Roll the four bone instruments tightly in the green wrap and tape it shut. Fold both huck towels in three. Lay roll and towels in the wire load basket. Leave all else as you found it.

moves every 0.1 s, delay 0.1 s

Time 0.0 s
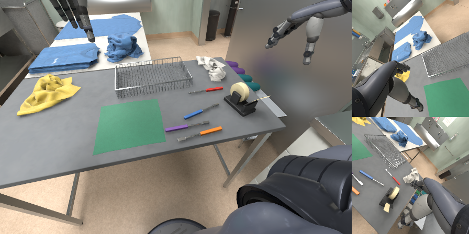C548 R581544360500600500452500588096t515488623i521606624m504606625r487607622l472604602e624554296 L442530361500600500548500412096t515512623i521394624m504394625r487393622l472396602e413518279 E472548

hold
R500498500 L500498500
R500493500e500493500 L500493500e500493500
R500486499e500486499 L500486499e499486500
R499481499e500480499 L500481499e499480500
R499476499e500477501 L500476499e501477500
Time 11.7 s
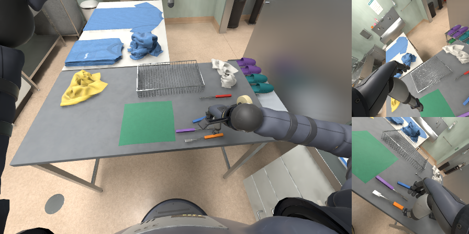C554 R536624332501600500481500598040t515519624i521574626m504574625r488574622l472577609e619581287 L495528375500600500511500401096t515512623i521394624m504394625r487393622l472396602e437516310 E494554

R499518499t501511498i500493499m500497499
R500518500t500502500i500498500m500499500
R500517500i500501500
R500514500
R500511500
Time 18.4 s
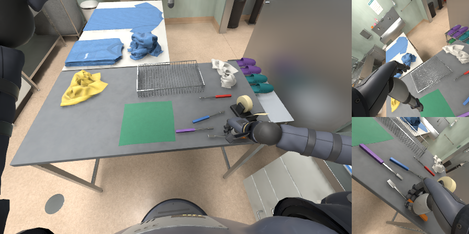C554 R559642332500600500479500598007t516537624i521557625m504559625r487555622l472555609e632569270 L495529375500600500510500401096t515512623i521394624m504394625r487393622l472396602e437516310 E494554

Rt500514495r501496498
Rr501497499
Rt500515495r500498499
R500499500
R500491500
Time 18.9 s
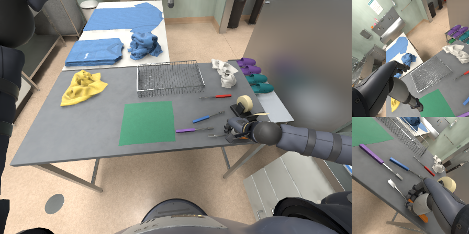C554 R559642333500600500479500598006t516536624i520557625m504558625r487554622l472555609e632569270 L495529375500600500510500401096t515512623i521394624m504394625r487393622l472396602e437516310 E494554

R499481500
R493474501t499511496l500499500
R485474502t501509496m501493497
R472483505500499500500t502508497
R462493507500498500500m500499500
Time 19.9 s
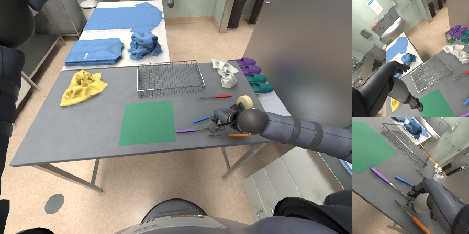C554 R543630335500600500478500597000t514542624i521553625m504552625r488551622l473553609e624577281 L495529375500600500510500401096t515512623i521394624m504394625r487393622l472396602e437516310 E494554

Rt502513495i499492497m500497498
Rt503516494i499490496m500495498
Rt503511496i500496499
Rt501493502i500513503m501491489r501495495l501499499
Rt500471504i498535503m502487471r503484478l506489490
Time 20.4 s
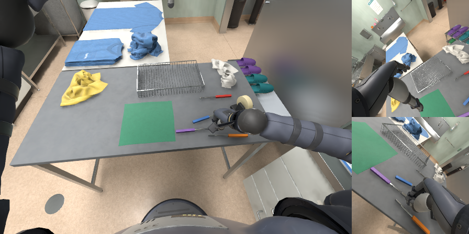C554 R543631335500600500478500597000t514545623i521553626m504551624r488551622l473553609e624577281 L495529375500600500510500401096t515512623i521394624m504394625r487393622l472396602e437516310 E494554

Rt500448501i498546499m503492458r503485458l510482471
Rt498459500i496539495m502499466r501494456l506488458
Rt501472497i495522495m500505479r499505470l500498463
Rt501486497r499506487l499505480
Rt501491498l500502494
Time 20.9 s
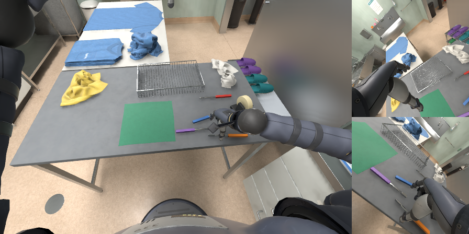C554 R543631335500600500478500597061t514497625i517603625m507542578r490537571l480536568e624577281 L495529375500600500511500401096t515512623i521394624m504394625r487393622l472396602e437516310 E494554

Rl500500498
Rt500503501i500499501r500500499l500500498
R501500500t500511501i500491501
R503500500500501500500t500511501i500489502
R506500499500502500500t500511500i500488501
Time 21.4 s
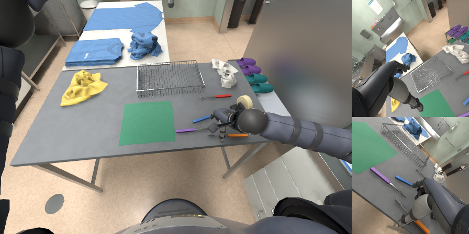C554 R543631335500600500478500598061t515496625i515599625m506544575r490540567l479539560e625577280 L495529375500600500511500401096t515512623i521394624m504394625r487393622l472396602e437516310 E494554

R507500499500503500500t500509495i500488492
R508500499500503500500t500511489i500489489
R508500500500502500500t501512483i501488483
R508500500500502500500t500509486i501490488
R508500499500503500500t501512492i501490494
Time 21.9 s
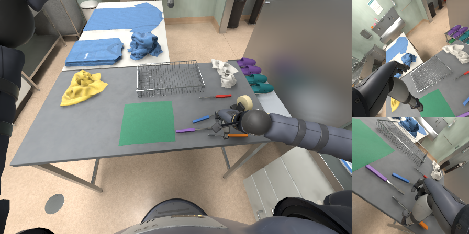C554 R547631335500600500482500598033t516513612i516579611m506544575r490540566l479539560e627575278 L495529375500600500510500401096t515512623i521394624m504394625r487393622l472396602e437516310 E494554

R508500499500503500500t501510497i501490499
R509501499500503500500t501510499i500495500
R509501499500503500500t500501500i501495500
R508500499500502500500
R508500500500502500500t500498500
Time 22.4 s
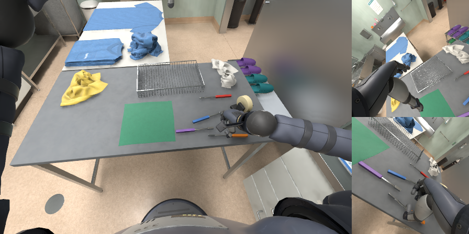C554 R552631334499600500488500599016t517525607i517568608m506544575r490540566l479539560e629572275 L495529375500600500510500401096t515512623i521394624m504394625r487393622l472396602e437516310 E494554

R508501500500503500500t500502500
R508501499500503500500t501504500
R508500499500503499500t500501499i500498499m500500499r500500499
R509500499500503499500i499500500m500500499
R508501499500503500500t500501500m500499500
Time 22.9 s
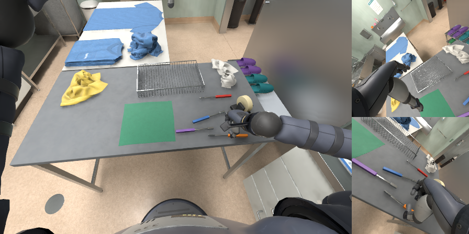C554 R557631334500600500493500600014t517526606i518566608m506544574r490540566l479539560e630570273 L495529375500600500510500401096t515512623i521394624m504394625r487393622l472396602e437516310 E494554

R508501500i500501500m500500501
R508500500500502500500
R508501500500503500500
R506502499500503500500
R505503499
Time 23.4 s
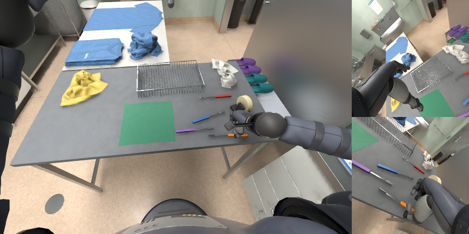C554 R561632334500600500498500600013t517527607i517567608m506544575r490540566l479539560e632568271 L495529375500600500510500401096t515512623i521394624m504394625r487393622l472396602e437516310 E494554

R504505499500501500500
R503507500
R501507500
R500507500
R500507500
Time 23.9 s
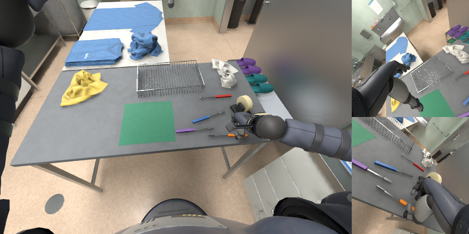C554 R562635334500600500499500600013t517527607i517567608m506544575r490540566l479539560e632568270 L495529375500600500510500401096t515512623i521394624m504394625r487393622l472396602e437516310 E494554

R500506500
R499504500
R499502500
R500501500
hold
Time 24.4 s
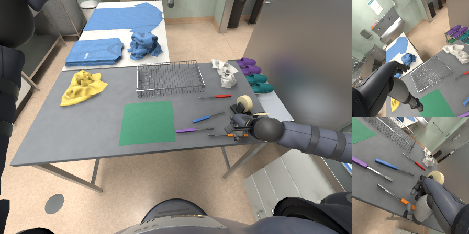C554 R562637334500600500499500600013t517527607i517567608m506544575r490540566l479539560e632569270 L495529375500600500510500401096t515512623i521394624m504394625r487393622l472396602e437516310 E494554

hold
R500505500
R500510499
R499513499
R500513500
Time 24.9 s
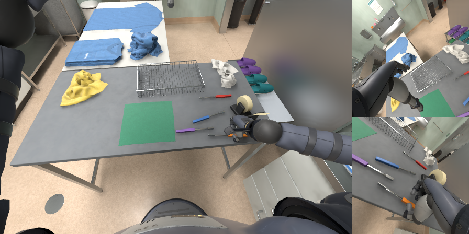C554 R562641334500600500499500600013t517527607i517567608m506544575r490540566l479539560e631571270 L495529375500600500510500401096t515512623i521394624m504394625r487393622l472396602e437516310 E494554

R500512500
R500511500
R499507500
hold
hold
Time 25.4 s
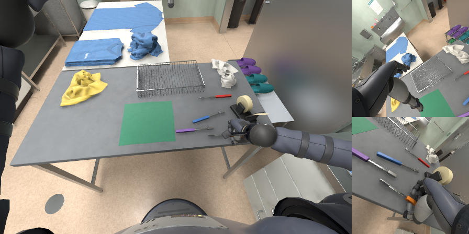C554 R562646334500600500499500600013t517527607i517567608m506544575r490540566l479539560e630574270 L495529375500600500511500401096t515512623i521394624m504394625r487393622l472396602e437516310 E494554

R501500499
hold
R500500500
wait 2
R500501500
hold
R500502499
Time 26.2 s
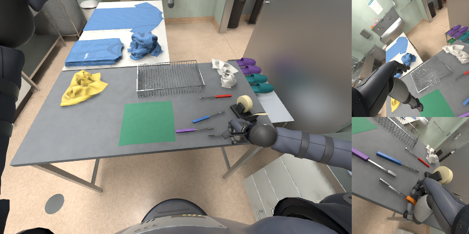C554 R562646334500600500499500600013t517527607i517567608m506544575r490540566l479539560e630574270 L495529375500600500510500401096t515512623i521394624m504394625r487393622l472396602e437516310 E494554

hold
R500501500
hold
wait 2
Rt500505500i500495500
hold
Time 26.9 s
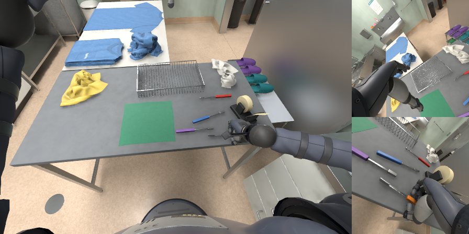C554 R563647334500600500499500600013t517527607i517567608m506544575r490540566l479539560e630574270 L495529375500600500510500401096t515512623i521394624m504394625r487393622l472396602e437516310 E494554

Ri500495500
Ri500495500
Rt500501500i500495500
Rt500502500i500495500
Rt501503500i501495500
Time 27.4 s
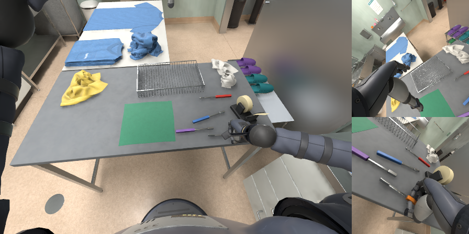C554 R562647334500600500499500600004t517532607i518559608m506544575r490540566l479539560e630574270 L495529375500600500510500401096t515512623i521394624m504394625r487393622l472396602e437516310 E494554

Rt501504500i501495500
R500501500t500501499i500498499m500500499
Rt500503497i500496497m500500497r500501498l500500498
Rt500505496i501495496r500500497
Rm500500497r500500497l501500497
R500502500t500506498i501493497m500500497r500500497
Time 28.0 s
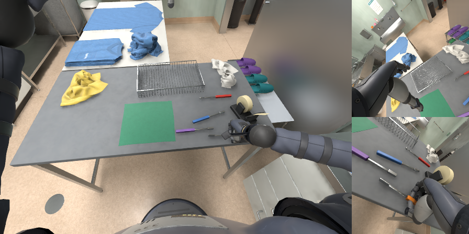C554 R563647334500600500499500600001t518534606i518557608m506544572r490540564l479539558e630574270 L495529375500600500510500401096t515512623i521394624m504394625r487393622l472396602e437516310 E494554

Rm500500497r500500497l501501497
Rm500500497r500500497
hold
Rt501506497m500500497r500501497l500500498
R500502499
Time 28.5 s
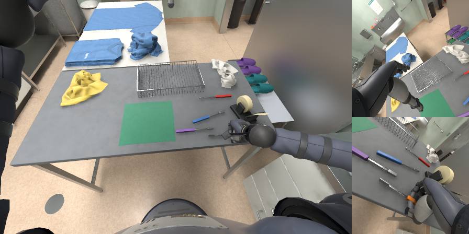C554 R563647334500600500499500600001t517534606i518557608m506544568r490540560l479540554e630574270 L495529375500600500510500401096t515512623i521394624m504394625r487393622l472396602e437516310 E494554

Rm500500497r500501497l500500498
hold
Rm500501497r499501499l500501499
R500501500
R500499500
R500496499r500501499l500501499
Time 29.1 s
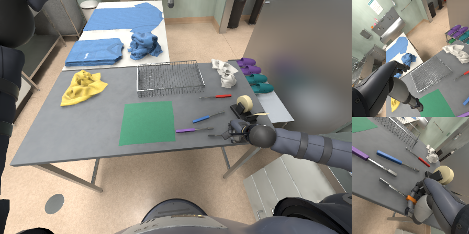C554 R563647334500600500499500600002t517534606i518557608m506545563r490542557l478541552e630574270 L495529375500600500511500401096t515512623i521394624m504394625r487393622l472396602e437516310 E494554

R500492500
R500490500
R499490500
R499490500
R500491500500500499500
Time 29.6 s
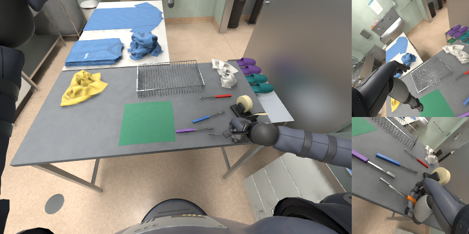C554 R562643334500600500499500600002t518534606i518557608m506545563r490542556l478542551e631572270 L495529375500600500511500401096t515512623i521394624m504394625r487393622l472396602e437516310 E494554

R500493500
R500495500
R500496500
hold
hold
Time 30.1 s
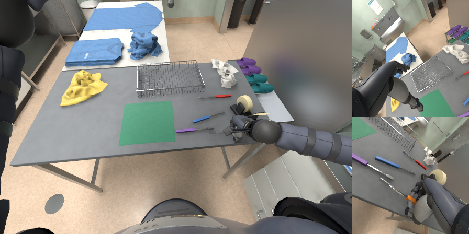C554 R563640334500600500499500600002t518534606i518557608m506545563r490542556l478542551e631571270 L495529375500600500510500401096t515512623i521394624m504394625r487393622l472396602e437516310 E494554

hold
R498492500
R495485500t500506498i501493496r500501500
R484487502
R471493504500499500500
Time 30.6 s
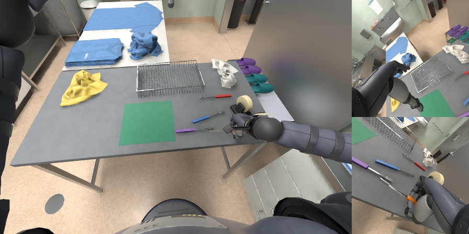C554 R559636334500600500499500600002t517534606i518557608m506545563r490543556l478542551e630572272 L495529375500600500510500401096t515512623i521394624m504394625r487393622l472396602e437516310 E494554

R463497506
R462499507500499500500
R461500506500498500500e473526526
R461500505e472523526
R462500505500499500500
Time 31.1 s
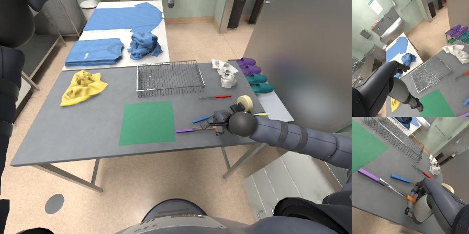C554 R539635337500600500497500600002t517534606i518557608m506545563r490543556l478542551e617587285 L495529375500600500511500401096t515512623i521394624m504394625r487393622l472396602e437516310 E494554

R462500506500499500500
R462500506500498500500
R462500506
R462500505
R461499505500499500500e465510520
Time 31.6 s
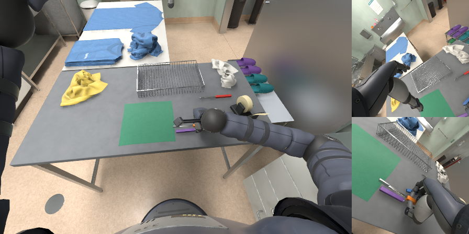C554 R521635340500600500495500600002t517534606i518557608m506545563r490543556l478542551e602595295 L495529375500600500511500401096t515512623i521394624m504394625r487393622l472396602e437516310 E494554

R461499505500498500500e465507519
R462500506e465507516
R462500506501498500500e465506513
R462499506e464504512
R462500505500499501500e464503511
